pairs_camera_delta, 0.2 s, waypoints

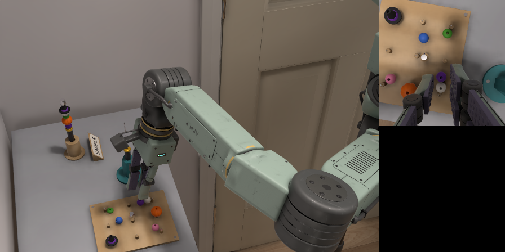R -98 123 1132, -24 79 57, -43 -61 67, 19. Base. Camera 914, 0 -74 -68

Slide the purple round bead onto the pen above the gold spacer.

position x=-1 y=+4 z=+2 rotation rx=+0.0 ry=+0.0 rz=-0.1 | base forward=+0 left=+0 turn_left=+0.0
